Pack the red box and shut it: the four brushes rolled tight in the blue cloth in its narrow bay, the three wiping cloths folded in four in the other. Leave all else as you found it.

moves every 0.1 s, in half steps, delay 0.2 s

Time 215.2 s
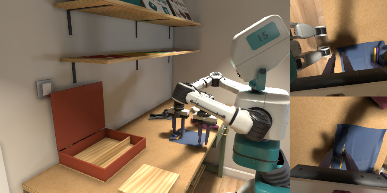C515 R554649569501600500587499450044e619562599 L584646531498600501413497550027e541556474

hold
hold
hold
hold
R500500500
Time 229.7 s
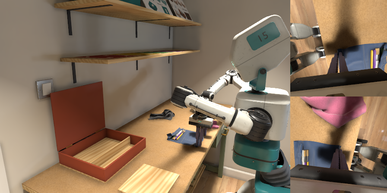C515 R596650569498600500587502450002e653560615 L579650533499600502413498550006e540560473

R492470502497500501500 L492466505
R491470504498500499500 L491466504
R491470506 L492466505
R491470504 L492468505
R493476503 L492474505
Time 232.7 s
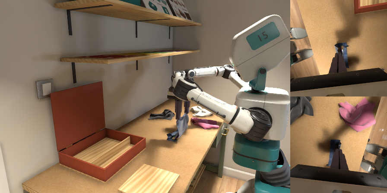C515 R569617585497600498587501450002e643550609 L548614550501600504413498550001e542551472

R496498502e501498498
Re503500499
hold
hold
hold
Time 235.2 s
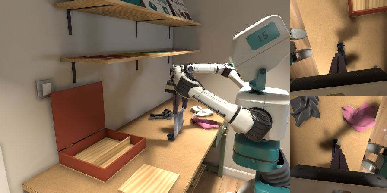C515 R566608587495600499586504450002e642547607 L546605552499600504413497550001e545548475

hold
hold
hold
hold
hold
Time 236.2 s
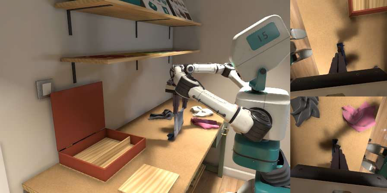C515 R566608587495600499586504450002e642547607 L546605552499600504413497550001e545548475

hold
hold
hold
hold
hold
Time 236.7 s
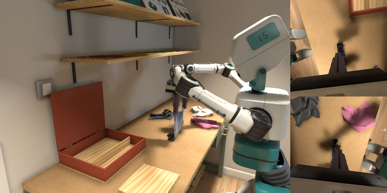C515 R566608587495600499586504450002e642547607 L546605552499600504413497550001e545548475

hold
hold
hold
hold
hold
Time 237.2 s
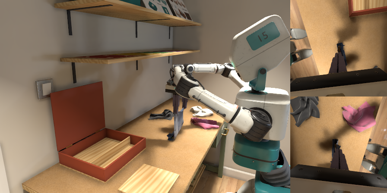C515 R566608587495600499586504450002e642547607 L546605552499600504413497550001e545548475

hold
hold
hold
hold
hold
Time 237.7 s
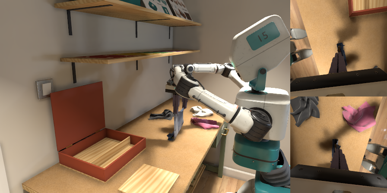C515 R566608587495600499586504450002e642547607 L546605552499600504413497550001e545548475

hold
hold
hold
hold
hold
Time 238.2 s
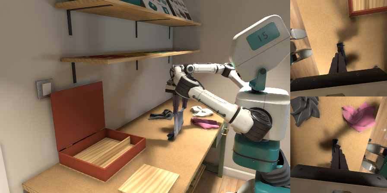C515 R566608587495600499586504450002e642547607 L546605552499600504413497550001e545548475

hold
hold
hold
hold
hold
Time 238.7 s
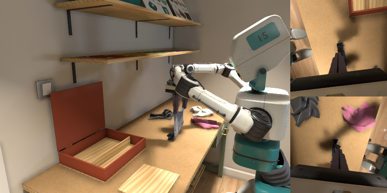C515 R566608587495600499586504450002e642547607 L546605552499600504413497550001e545548475

hold
hold
hold
hold
hold
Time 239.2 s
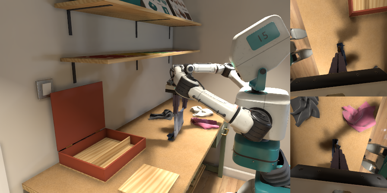C515 R566608587495600499586504450002e642547607 L546605552499600504413497550001e545548475

hold
hold
hold
hold
hold
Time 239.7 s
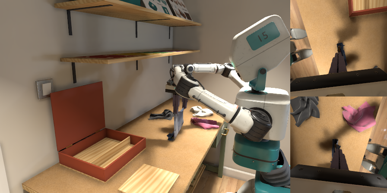C515 R566608587495600499586504450002e642547607 L546605552499600504413497550001e545548475

hold
hold
hold
hold
hold
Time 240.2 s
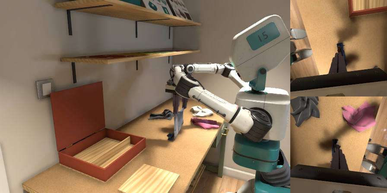C515 R566608587495600499586504450002e642547607 L546605552499600504413497550001e545548475

hold
R491500504 L491502504502500501500
R483502508502500501500 L482504510502500504500
R473504513502500504500 L471506515502500504500
R465504518504500505500e482498491 L465508518504500505500
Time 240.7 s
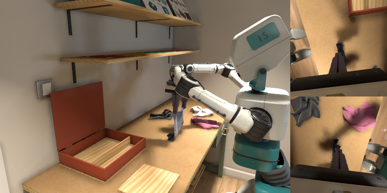C515 R564608587495600499586504450002e641547606 L544606553498600505413496550001e545549475

R461504520504500505500e480498490 L461508520506500506500
R461506520503500507500e481502493 L459510519505500508500
R464510520505500508500 L464512520505500508500
R466514521505500508500 L466516521505500508500
R465516518505500510500 L464520520505500510500e502506508
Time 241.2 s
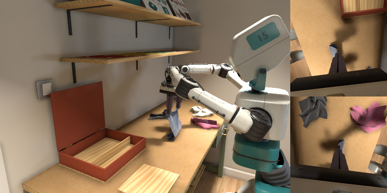C515 R555610592490600501586509450002e636548604 L535608557493599508414490550001e546551477

R467518519505500510500 L464522520505500510500e501506506
R468520520505500510500 L467522519505500510500e501508503
R467522519505500510500 L469524518505500510500
R470526517506500509500 L470528517506500509500
R474530514506500509500 L473532516506500509500
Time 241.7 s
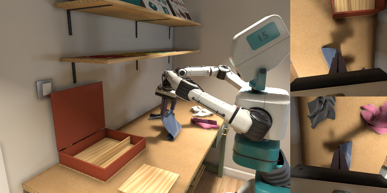C515 R546615598482598506585518451002e632550604 L525614563485598513415480549001e546553480

R475532513505500510500 L474534514506500509500
R477532514505500510500 L477532514505500510500
R478532512505500508500 L478534512504500509500
R481534512505500508500 L478536512505500508500
R482536510505500508500e499508502 L482538510506500506500
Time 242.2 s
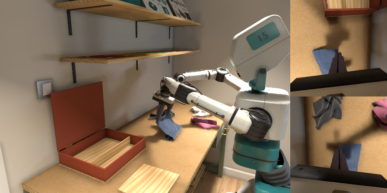C515 R539623602474596511583528452002e631555605 L518622567476596517417471548001e545558481

R487536509505500508500 L487540506505500508500
R490536505503500507500 L489538507505500508500
R490540505503500507500 L489540507504500505500
R492540505503500507500 L492542505502500504500e498514503
R496540502 L496542502e499512502
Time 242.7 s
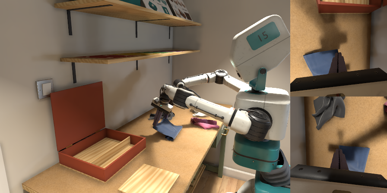C515 R535633604468594514581534453002e630558606 L514633569471593521419464547001e543563481

R502538501 L502540501
R504538498 L504540498
R504532498 L504534498
R501522498 L501522498
R500512500 L500512500
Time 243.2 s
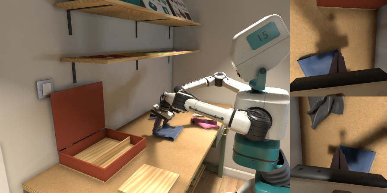C515 R535644604466593515580537453002e629563607 L514644570470593522420463546001e542568481

L500504500
hold
hold
hold
R500500500500500500510 L500500500500500500510
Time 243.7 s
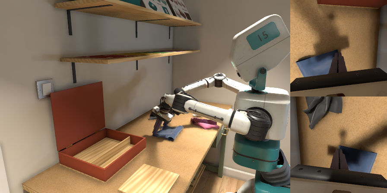C515 R535646604466593515580537453002e629564607 L514646570470593522420463546001e542569481

R500500500500500500508 L500500500500500500508
hold
hold
hold
hold
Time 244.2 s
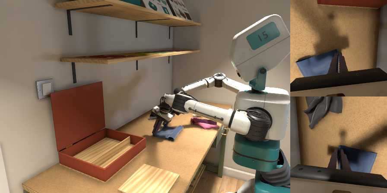C515 R535646604467593515580537453012e629564607 L514646570470593522420463546011e542569481

R500500500500500500510 L500500500500500500511
hold
hold
hold
hold
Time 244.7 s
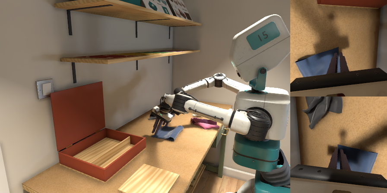C515 R535646604466593515580537453015e629564607 L514646570470593522420463546009e542569481

hold
hold
hold
R504488498498500499508 L506490499500500500507
R509476494497498498518 L512476496499502497517
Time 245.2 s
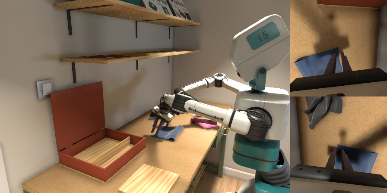C515 R535646604466593515580537453020e629564607 L514646570470593522420463546020e542569481

R513462487495498497500 L518462495500502493500
R517456480492498495528e510476499 L523454493499502487511
R523460472488498490500 L534458491496502483500
R530468464486500484511 L545466488496502481511e502482494
R534474458485500483500 L551474487495500478500e502484497
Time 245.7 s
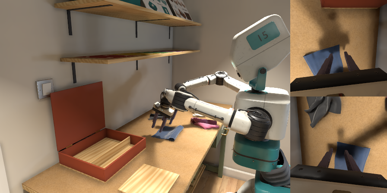C515 R538638601469595510582532453049e631561607 L519638568476595522418468548048e542566480

R536476454483498482510 L555478485493500477511
R538478455484498480500 L557478484493502477500
R538484455486500481504 L557482484493502477504
R538500455488500485500 L554498482494500480500
R537516460491500487500e502500501 L551516483494500487500
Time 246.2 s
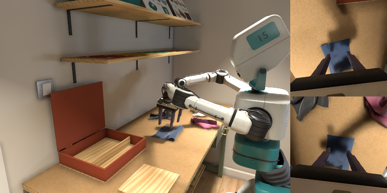C515 R547631589485599496586511450074e631558606 L533631564496599517414488550074e542563478

R531520470495500490500e500500500 L540520485494500491500
R521512478497500493500e502500501 L528514489495500492500
R512508489e502502501 L516508494
R504502498498500499503e502500501 L504502498500500500503
R500500500 L500500500
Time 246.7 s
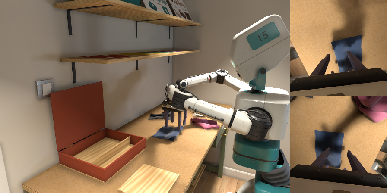C515 R555634580494599490587500450074e631558607 L544634560507599512414500550074e541564477

L500500500500500500500
hold
hold
hold
hold
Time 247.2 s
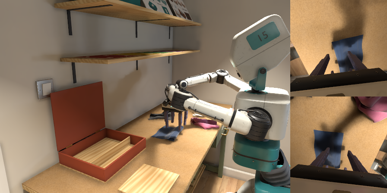C515 R555634580494599489587500450077e631558607 L544634560507599512414500550077e540565477

R499500502 L498506506501500498500
R498500503499500502500 L500514512504500498503
R500500504 L502522520507500497500
R498500506497500501500 L500528522508500495500
R498500506496500502500 L500532519506500494500
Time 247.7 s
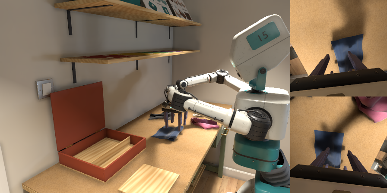C515 R555634580494599489586500450077e632558607 L544636562508599514414500550077e540566477

R498500506 L502534515e502518504
R498500506498500503500 L504536509503500499500e501514506
R497500505496500502500 L503536507
R497500505 L502530504
L501522503
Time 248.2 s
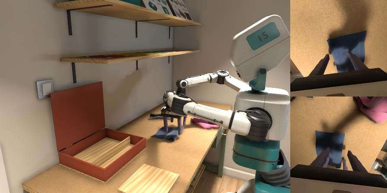C515 R555634582491599486587501450077e633559608 L545645566511598518414501550080e540571479

L502512501
R500500500
hold
hold
L500498500500500500497
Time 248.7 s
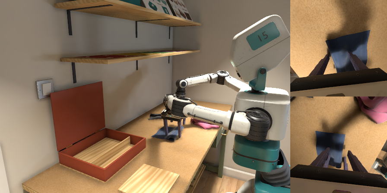C515 R554634583491599485587500450077e633560608 L545649567511598518414500550080e541574480

hold
L500500500
hold
L500500500500500500497
hold
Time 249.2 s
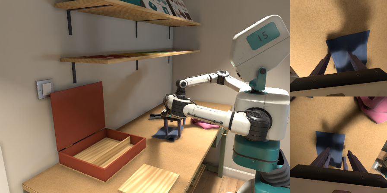C515 R554634583491599485587500450077e633560608 L545649567511598518414500550077e541574480

hold
hold
L500500500500500500497
hold
L500500500500500500497
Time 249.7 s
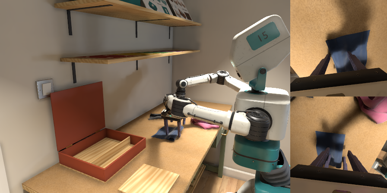C515 R554634583491599485587500450077e633560608 L545649567511598518414500550071e541574480

hold
L500500500500500500497
hold
L500500500500500500497
hold
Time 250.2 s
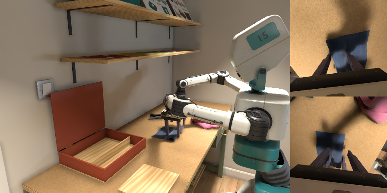C515 R554634583491599485587500450077e633560608 L545649567511598518414500550065e541574480

L500500500500500500497
hold
L500500500500500500497
hold
hold
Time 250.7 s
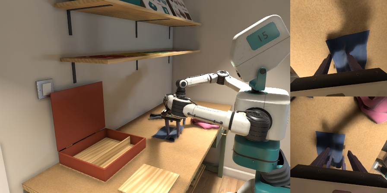C515 R554634583491599485587500450077e633560608 L545649567511598518414500550056e541574480

hold
hold
hold
hold
hold
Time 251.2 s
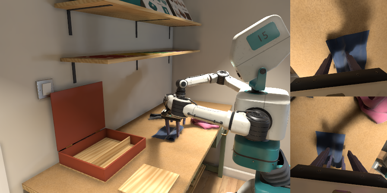C515 R554634583491599485587500450077e633560608 L545649567511598518414500550056e541574480

hold
hold
hold
hold
hold
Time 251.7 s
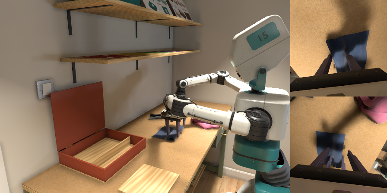C515 R554634583491599485587500450077e633560608 L545649567511598518414500550056e541574480

hold
hold
hold
hold
hold
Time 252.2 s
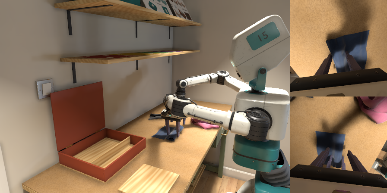C515 R554634583491599485587500450077e633560608 L545649567511598518414500550056e541574480

hold
hold
hold
hold
hold
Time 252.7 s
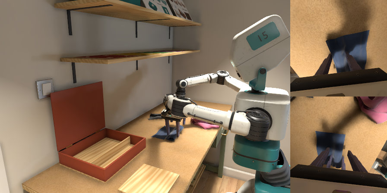C515 R554634583491599485587500450077e633560608 L545649567511598518414500550056e541574480

hold
hold
hold
hold
hold
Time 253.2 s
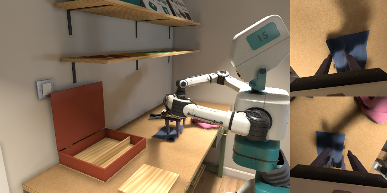C515 R554634583491599485587500450077e633560608 L545649567511598518414500550056e541574480

hold
hold
hold
hold
hold
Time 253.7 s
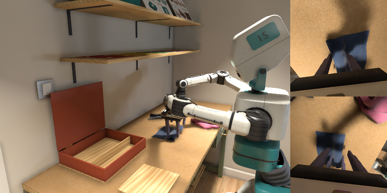C515 R554634583491599485587500450077e633560608 L545649567511598518414500550056e541574480

hold
hold
hold
hold
hold
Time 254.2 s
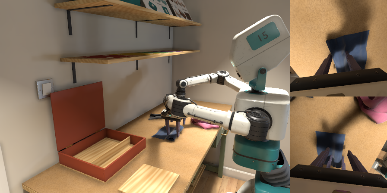C515 R554634583491599485587500450077e633560608 L545649567511598518414500550056e541574480

hold
hold
hold
hold
hold
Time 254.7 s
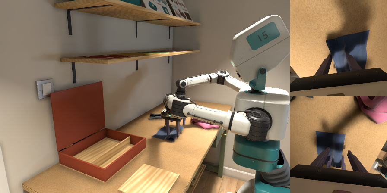C515 R554634583491599485587500450077e633560608 L545649567511598518414500550056e541574480

hold
hold
hold
L500500500500500500497
hold
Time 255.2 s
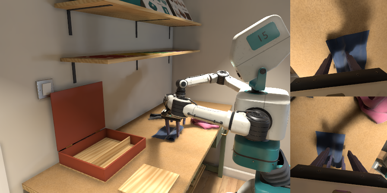C515 R554634583491599485587500450077e633560608 L545649567511598518414500550056e541574480

hold
hold
L500500500500500500497
hold
hold
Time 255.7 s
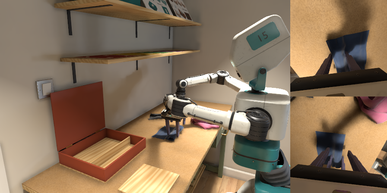C515 R554634583491599485587500450077e633560608 L545649567511598518414500550050e541574480

hold
hold
hold
hold
hold
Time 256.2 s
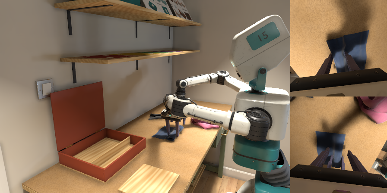C515 R554634583491599485587500450077e633560608 L545649567511598518414500550050e541574480

hold
hold
hold
hold
hold
